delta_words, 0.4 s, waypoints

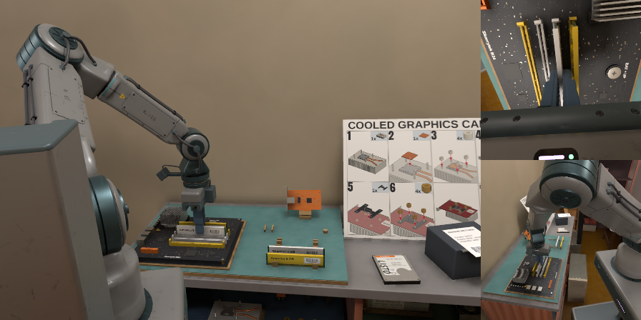R -130 488 940, 0 100 1, 18 -1 98, 5. Base. Camera 547, -2 31 95, 100 6 0

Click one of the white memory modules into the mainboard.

R up 2 tipaway 0 close 5 B500500500
